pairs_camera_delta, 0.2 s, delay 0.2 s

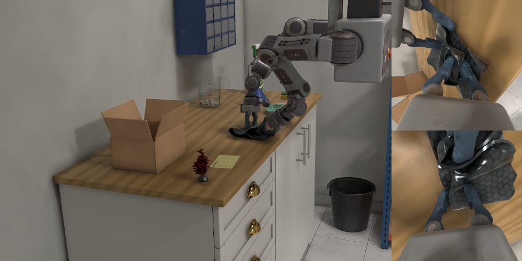R 224 -11 2048, -3 100 1, -63 -1 -78, 28. L 263 0 1988, -62 49 61, 54 83 -12, 4. Base. Camera 592, -5 -96 -28

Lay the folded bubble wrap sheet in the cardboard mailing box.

R: position x=+2 y=+5 z=+1 rotation rx=+0.2 ry=+0.0 rz=-0.2 grip=-10 | L: position x=+0 y=+5 z=+0 rotation rx=-0.1 ry=-0.2 rz=-0.3 grip=-4 | base forward=+0 left=+0 turn_left=+0.0
